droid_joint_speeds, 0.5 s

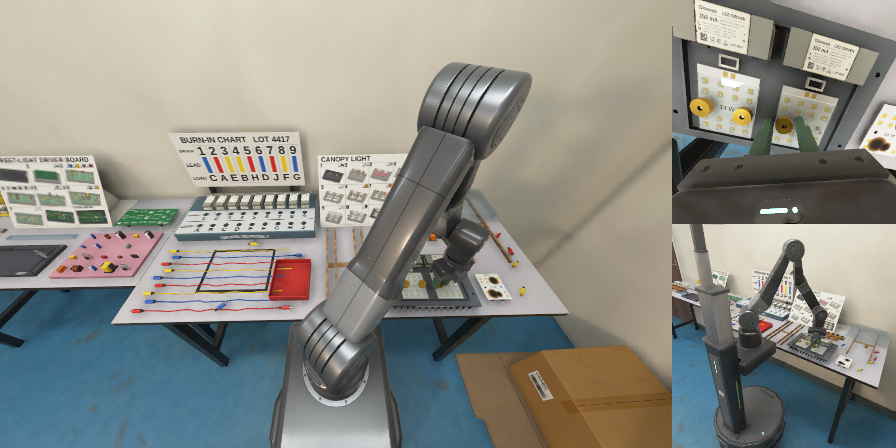R joints 47 41 104 0 35 114, 293 -342 57, 0 0 -100, 32 -95 0, 32. Torso joints 465. Base. Head 0 45. Camera -88 -2 709, 71 0 -71, 0 -100 0

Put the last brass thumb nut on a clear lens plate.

[0.00, -0.07, -0.03, 0.00, 0.10, -0.01, 0.71, 0.000, 0.000, 0.000, 0.000, 0.00, 0.00]
